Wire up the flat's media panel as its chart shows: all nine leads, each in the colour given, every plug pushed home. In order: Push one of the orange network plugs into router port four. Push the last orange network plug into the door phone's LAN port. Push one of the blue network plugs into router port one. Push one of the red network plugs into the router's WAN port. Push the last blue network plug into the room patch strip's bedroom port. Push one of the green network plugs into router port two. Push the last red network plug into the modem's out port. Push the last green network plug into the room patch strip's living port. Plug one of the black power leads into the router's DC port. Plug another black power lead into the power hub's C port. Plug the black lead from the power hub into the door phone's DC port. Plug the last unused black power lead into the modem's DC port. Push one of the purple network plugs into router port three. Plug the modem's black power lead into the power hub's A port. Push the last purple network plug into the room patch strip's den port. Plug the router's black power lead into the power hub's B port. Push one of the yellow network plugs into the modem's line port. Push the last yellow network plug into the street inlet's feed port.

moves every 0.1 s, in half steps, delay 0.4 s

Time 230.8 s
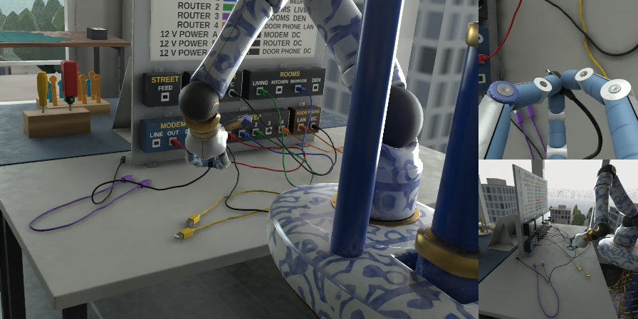C519 R492600546507569572493572431004t500495644i511505646m488504646e530493523

R486508598508464502500e544516545
R475516595507466504500m529493481
R459522590507470504500
R452526586507476504500
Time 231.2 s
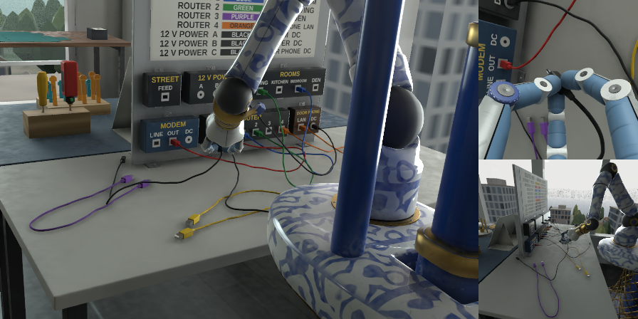C519 R496598568488565575510576436004t500495644i511505646m488504646e543488526

R454524574505486504500
R462520561501494503500
R472514544t500506497i473491482
R480510529m529493480
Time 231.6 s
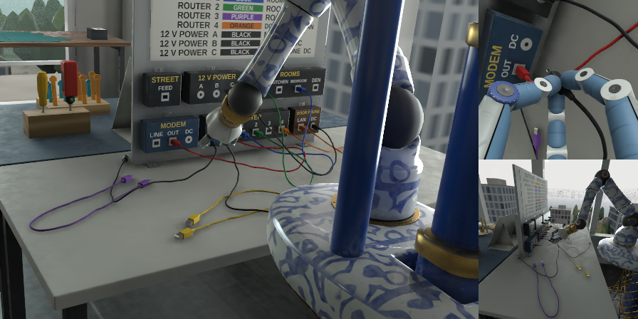C519 R489602589469561573523579444004t500495644i511505646m488504646e550494536

R489504513
R495500503
hold
hold
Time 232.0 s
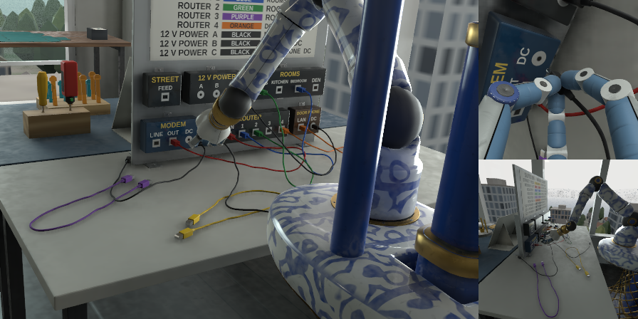C519 R481607601466560572525580445004t500494644i511505646m488504646e549502544

R499502504500498500500t500506497m530493480
R498502506500494500500t500505497
R498502508503492499500
R499502510503492499500
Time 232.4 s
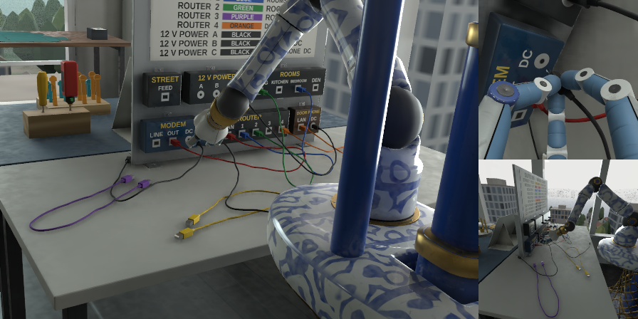C519 R480607602465560572525580446004t500494644i511505646m488504646e548503545

R500502508501494498500
R498502506t500505498
hold
hold
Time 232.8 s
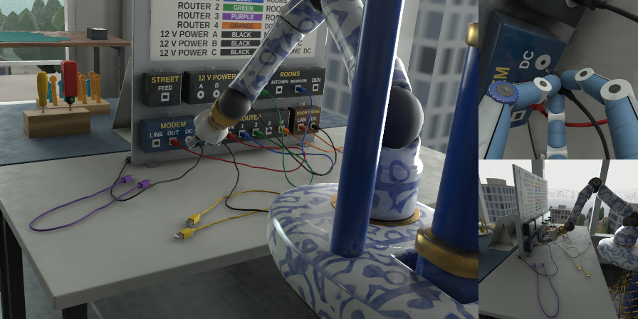C519 R480607603462559571528580448004t500494644i511505646m488504646e549504546

hold
hold
R501498503500498500500
R501498504498496499500t500504498
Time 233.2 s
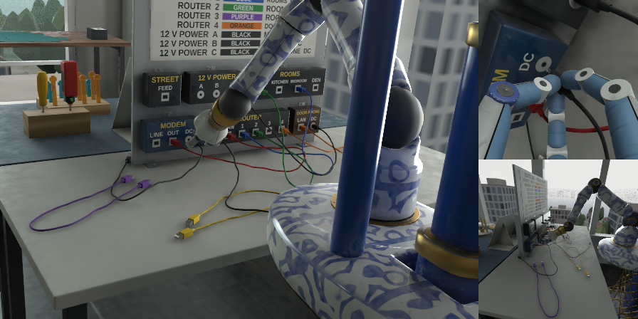C519 R479608604462560570529580448004t500494645i511505646m488504646e549505546

R498500506
R496500507
R494500506i472492481m531494479
R496500507
R496500507
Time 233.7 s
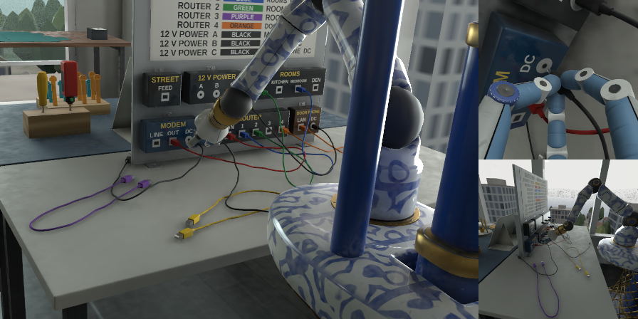C519 R479608605461560569530580448004t500494645i511505646m488504646e550505546

R496500507
hold
hold
R499500504t500506497i468489476m534490474
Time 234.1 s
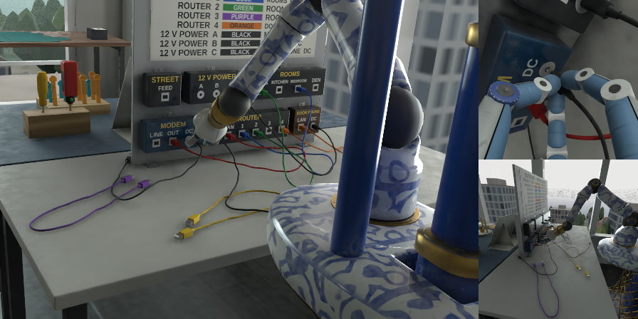C519 R478608607461560569530580448004t500494645i511505646m488505646e550505547

R496500507t500508496i466488473m536489471
R495500511m535490472
R493500515i467489475m535490473
R493500517
R490500518
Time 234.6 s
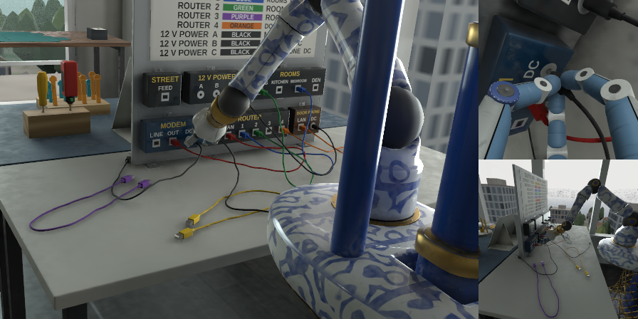C519 R478608607461561569530580448004t500495644i511505645m488505646e549506547

R490502520t499506497
R490502520t500516488i472484478m529484478
hold
Rt500515489
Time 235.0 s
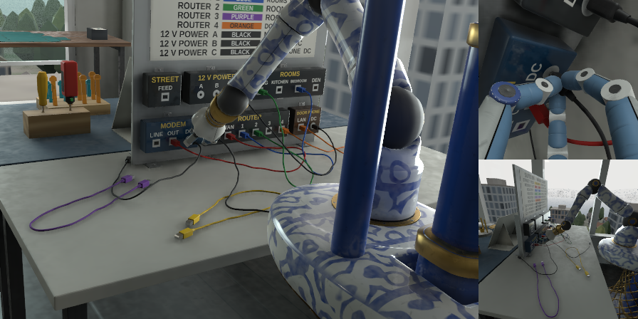C519 R477608608460561569531579448003t500496644i511506645m488506646e549506547

Rt500514490
Rt500513491i473486480m528485479
R500500506t500506496i486493492m515492492
R505500497t500499500i499500500m501500500
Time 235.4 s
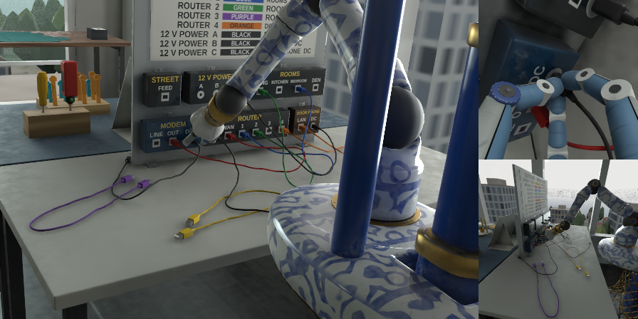C519 R476608609460561569531579447002t500498642i511505645m488506646e548507547

R506500495i501501500m500501500
R505500497t500499500i501501500m500501500
R506500495t500498500i501501499m500501499
R506500494t500497500i502502500m499502499
R511492485t500485502i508505500m494506499
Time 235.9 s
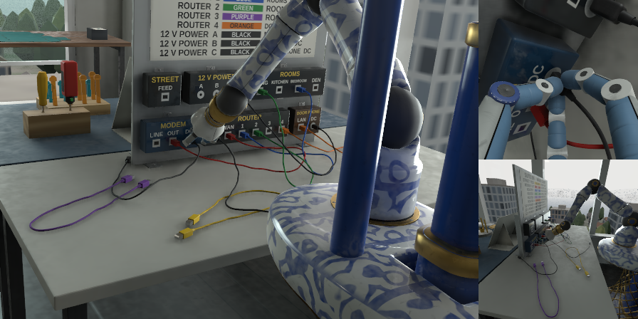C519 R477608609460560569530580448005t500496643i512505646m486506647e549506547

R520478471t500485503i507505501m493507500
R531462447m495504500
R544452426499504497500t500495502m499501501
R550454413499506497500
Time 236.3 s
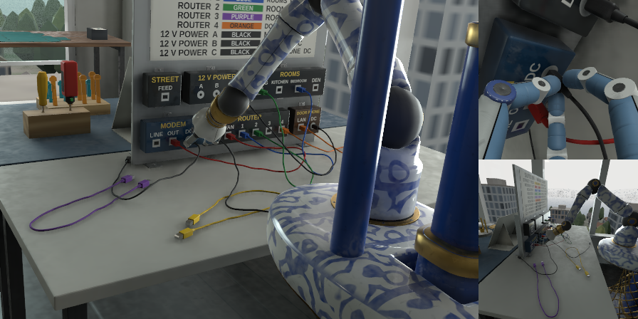C519 R478608607461560569530580448011t500493643i514507646m484507646e549506547

R547466404496506499500t500498500
R521484400494508498500t500499500m501499500
R482498398495508496500
R449510402495510496500
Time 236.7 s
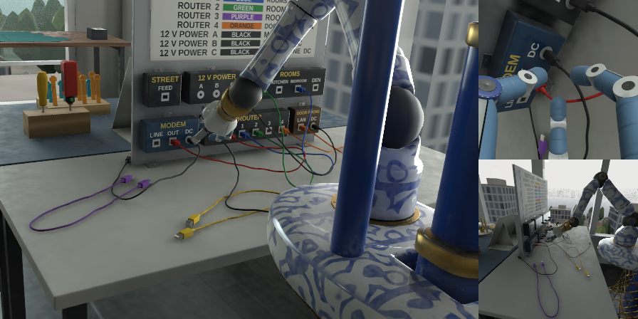C519 R486599594462561570530579447029t500479646i520511646m479512647e554496540

R432516410495510496500
R418518422495510496500
R406520439495510496500
R401518475494510498500
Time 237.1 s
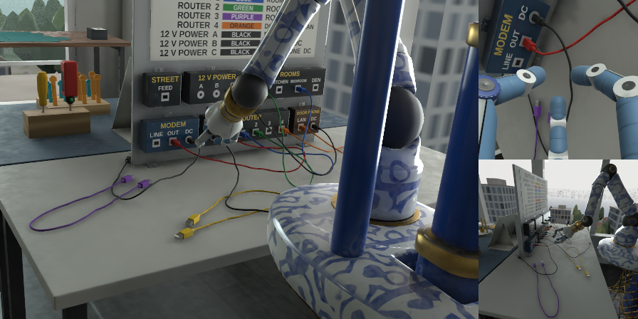C519 R487596572466563570527578443030t500477647i520511646m480511647e552487529

R401512521494510498500
R413506559494508498500
R426504584496506501500
R436506597496506501500
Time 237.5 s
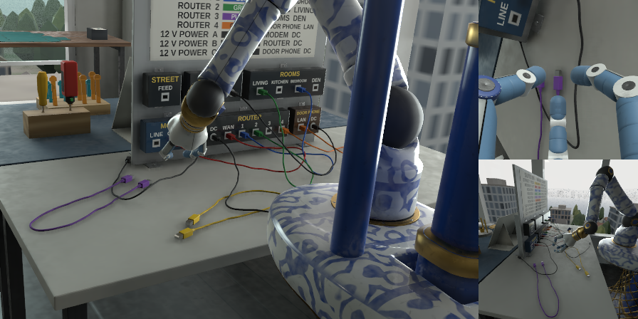C519 R468600557473566570524575439030t500477647i520511646m480511647e535493527

R441514601496506501500
R452528588497504501500
R469544566499504502500
R484546543
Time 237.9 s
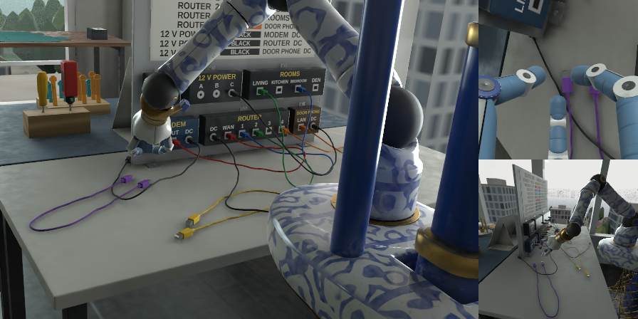C519 R450602570479569569521572434030t500477647i520511646m480511647e525504531

R494538527
R500524515
hold
hold
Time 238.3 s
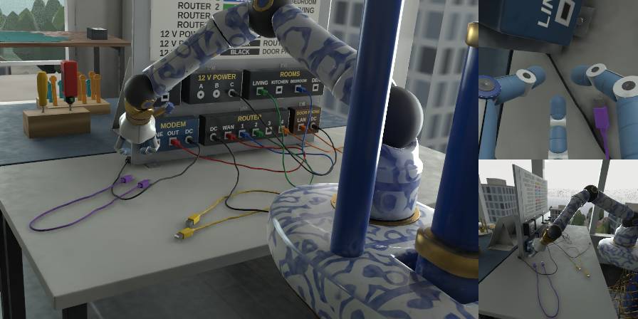C519 R440610587483572568519570431030t500477647i520511646m480511647e519518537

hold
hold
hold
hold
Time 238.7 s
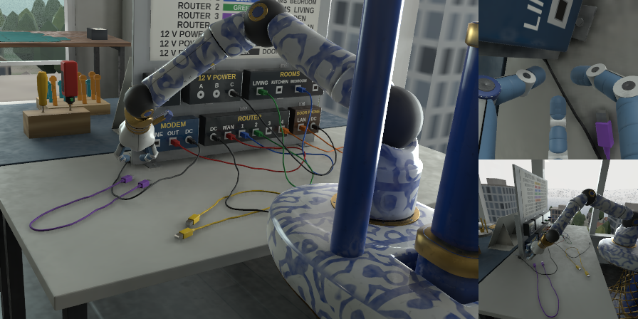C519 R440614589482571568518571432030t500477647i520511646m480511647e517523539

hold
R492504504
R481510507
R470518508
R465522506
R469524505
R480526504
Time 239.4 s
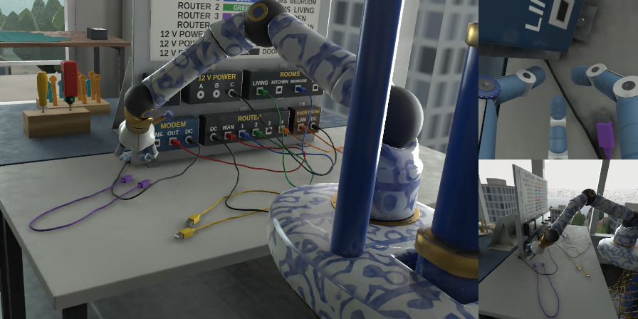C519 R439614590481571568518571432030t500477647i520511646m480511647e517523539

R489522503
R496514501
R500512500
R502508501
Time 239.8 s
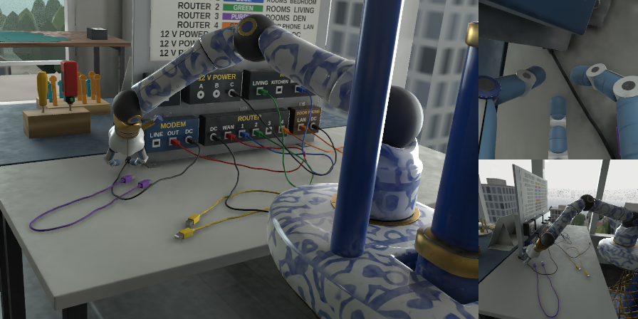C519 R432619591482571568518570431030t500477647i520511646m480511647e512532538

R500504500
Rm500502500
hold
Ri500502501
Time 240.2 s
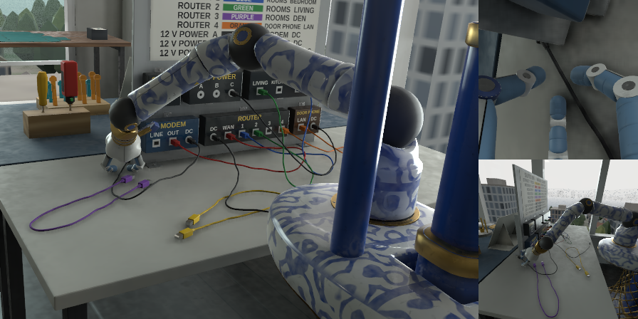C519 R431623592481571568518571432029t500477647i520511646m480511647e510535537

R502502501t500503500i498501501m502501501
R502504501t500505500i496499501m504499501
R502506501t500505500i496499500
R500508500t500505500i495499500m505499500
Rt500505500i495499500m505499500
R501506503t500505500m505500500
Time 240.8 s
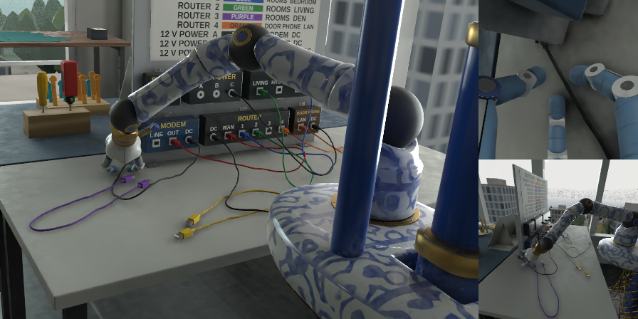C519 R431623591481571568518571432026t500479647i519510646m481509646e510535537

Rt500505500i496500501m505500501
Rt500505500i496500501m504500501
R500504500t500505500i496500501m504500501
Rt500505500i495499500m505499500
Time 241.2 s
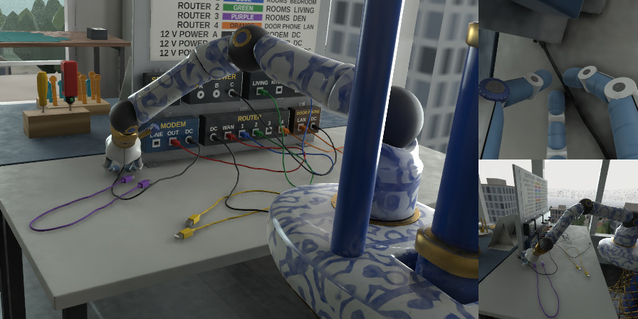C519 R430624591481571568518571432013t500485647i513506646m487505646e510536537

R498504499t500505500i495499500m505499500
R490502493t500506500i494499500m506499500
R476502482t500507499i493499499m506498499
R460502467t500507498i497501499m507498499
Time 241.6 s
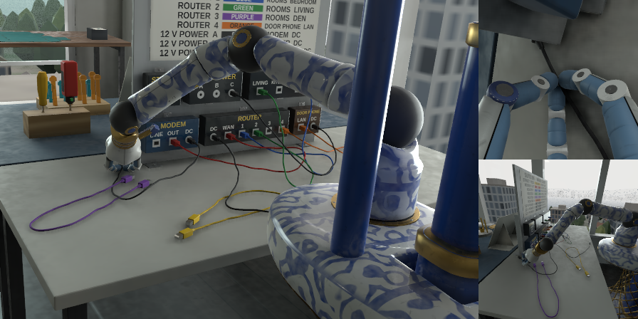C519 R430625592481571568518571432003t500491647i510503647m491503647e510536537

R448502459t500508496i491498496m508497496
R445502456t500512493i486495492m513494492
R445502455t500515491i481492489m517492489
R451502462t500515492
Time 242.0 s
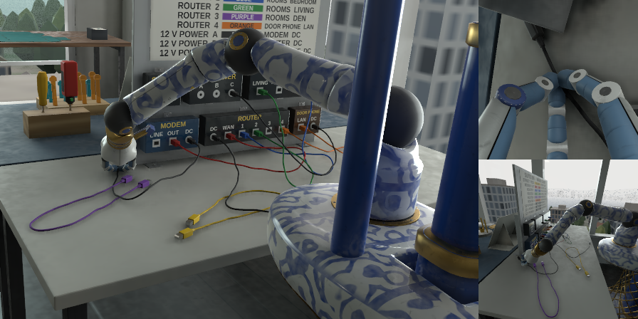C519 R427624589481570568518571432000t500493649i509502648m493502648e508538536

R460502467500500500500i483492490
R470502476
R480502483
R490502491500500500500
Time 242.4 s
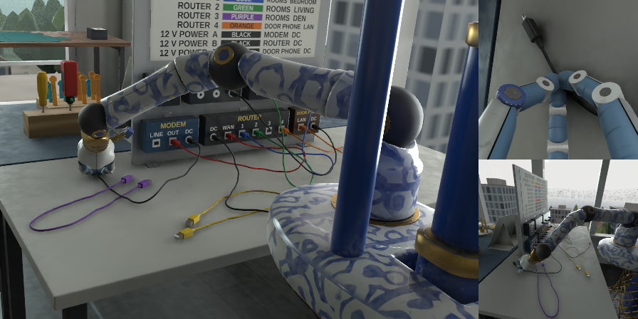C519 R415624579481571568518571432000t500495648i507503648m494503648e501544528

hold
hold
Rt500514493i484492490m516491490
R498498499t500506495i490496493m509495493
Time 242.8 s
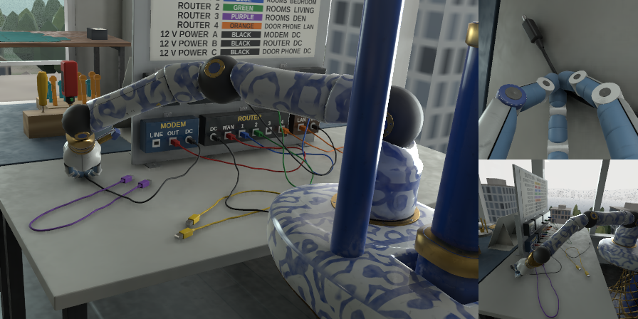C519 R409624575482571568518571432000t500495648i507503648m494503648e496550522

R498496499t500493498i503503497m496503497
R500494500t500482499i511508498m488508498
R501492498t500482500i513509500m487508499
R501488498t500489500i511507501m489507500
R500480500t500497500i505503501m495503501
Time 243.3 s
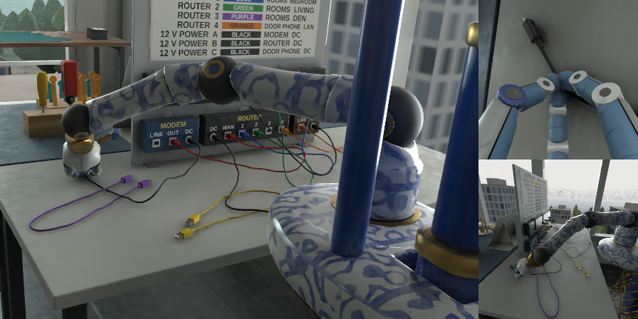C519 R409624575482571568518571432000t500495648i507503648m493503648e496551521

R500476500
R500484500
hold
Rm501500500
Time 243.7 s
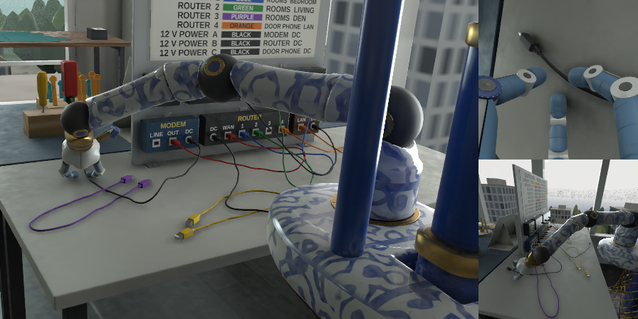C519 R409622574481571568518571432028t500477647i519511646m481511646e496549521

hold
R502494501
R507474498500502500500
R517454493500506500500
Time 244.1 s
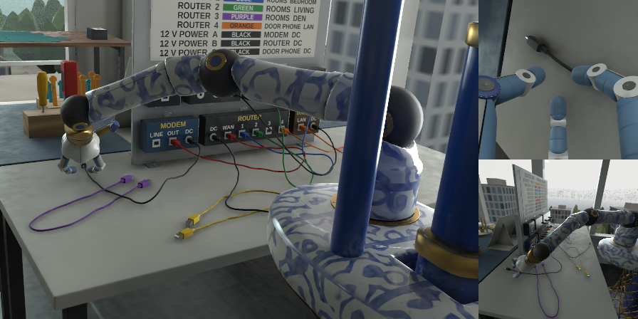C519 R409619574482571568518571432031t500477647i520512647m480512647e496547522

R546444481500516500500
R578446466501528498500
R597460459501538498500
R604476455499542497500
R606484456499546497500
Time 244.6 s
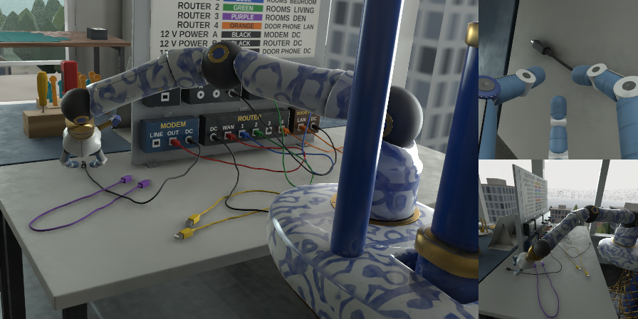C519 R411614574483571569517571431030t500477647i520512647m480512647e498542523

R606486456499548497500
R607486454499546497500
R606486456499544497500
R594488462499536496500e523472507
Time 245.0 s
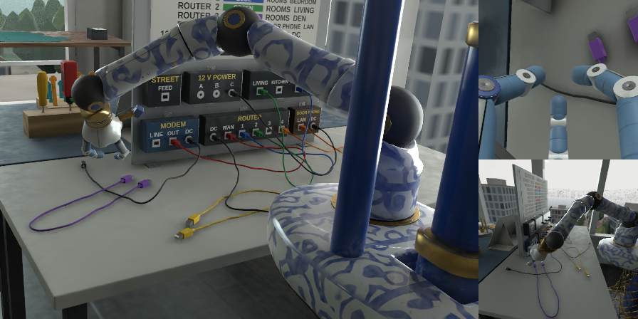C519 R431605565500570571499571430030t500477647i520512647m480512647e504525524

R579492468499526496500
R558494476499516497500
R539494483
R519498491
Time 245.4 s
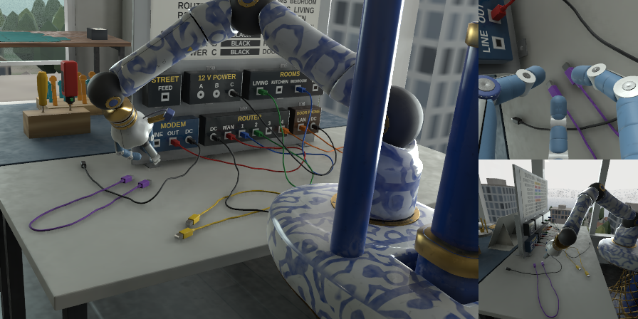C519 R455602556523571567475571434030t500477647i520512647m480512647e509515524

hold
hold
hold
hold
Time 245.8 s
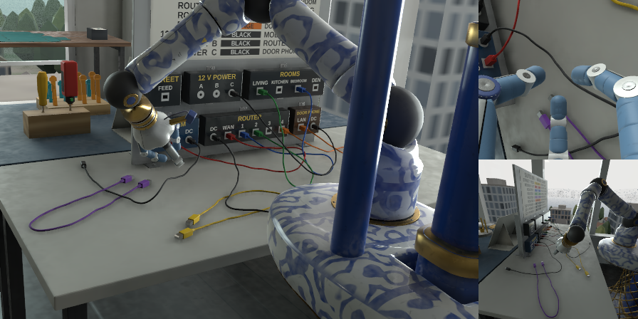C519 R469601550531571563468571437030t500477647i520512647m480512647e514509525

R501500498
hold
hold
hold
B499502500
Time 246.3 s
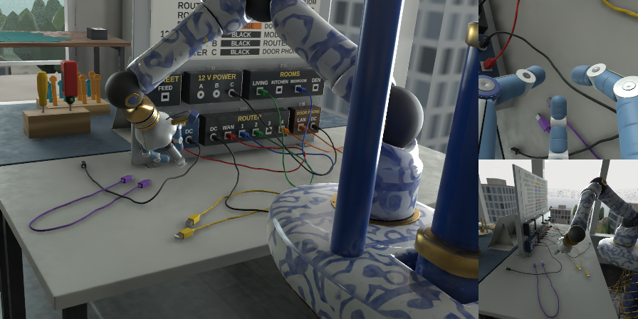C519 R470601550532571563468571437030t500477647i520512647m480512647e514509525

B498510500
B498520500
B497528500
B495533500
B495535500
B495533500
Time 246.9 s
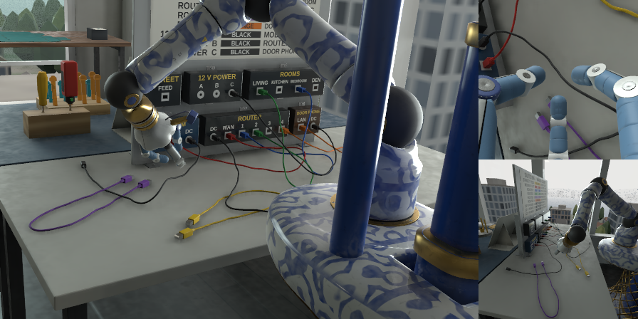C519 R469601549532571563468571437030t500477647i520512647m480512647e513509524

B496528500
B497520500
R502500501 B499511500
hold
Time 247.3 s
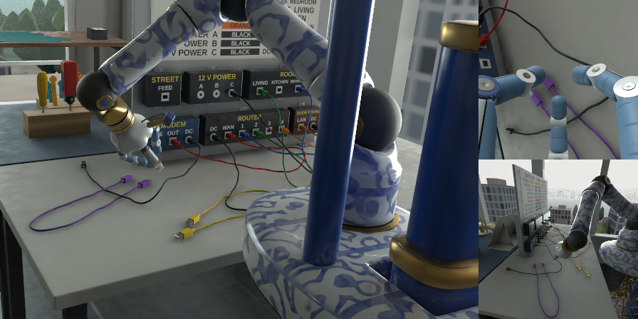C519 R457601541532571563468571437030t500477647i520512647m480512647e501509516

hold
hold
hold
hold
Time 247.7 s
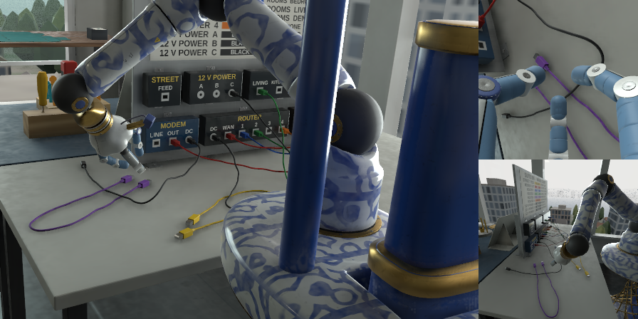C519 R449601536532571563468571437030t500477647i520512647m480512647e493509511

R494500519
R485502541
R475504566
R470506583
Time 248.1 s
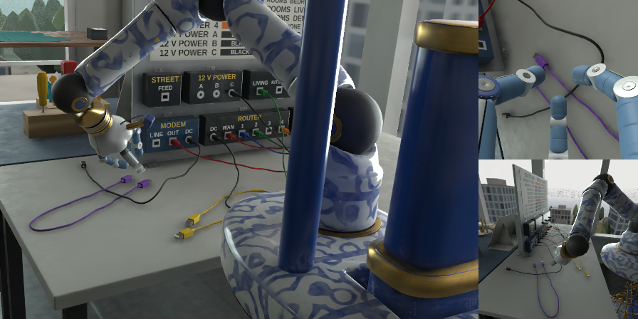C519 R449601536532571563468571437030t500477647i520512647m480512647e493509511

R470516589
R475526586
R488540565501500503500
R500548542
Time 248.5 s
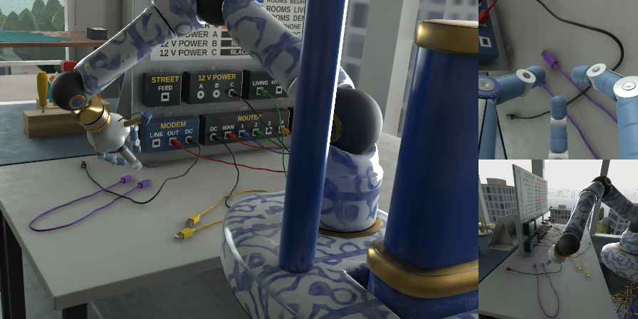C519 R445601544533571563468571437030t500477647i520512647m480512647e492512513

R504542522
R505530512
R503514505
R501504503
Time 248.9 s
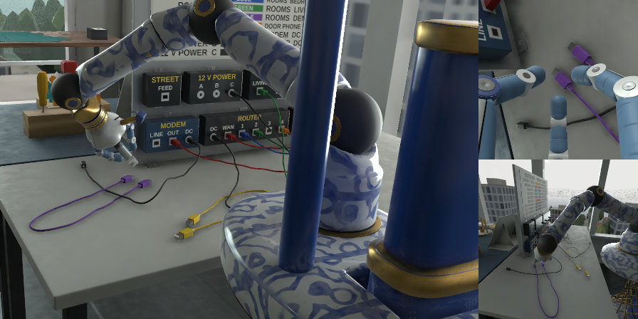C519 R440607562533571562468571437030t500477647i520512647m480512647e490522518

hold
hold
R496506505
R490512512
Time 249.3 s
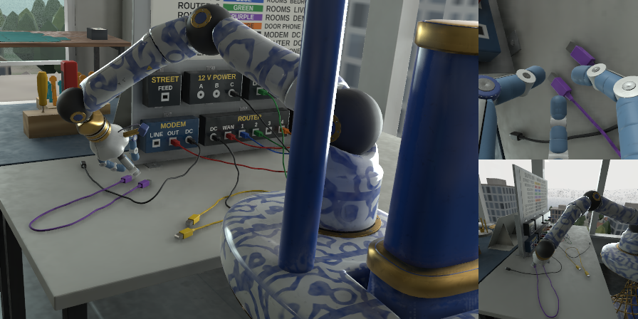C519 R441614565532571563468571437030t500477647i520512647m480512647e489526520

R484520518
R482524524500498500500
R486528519
R492526512
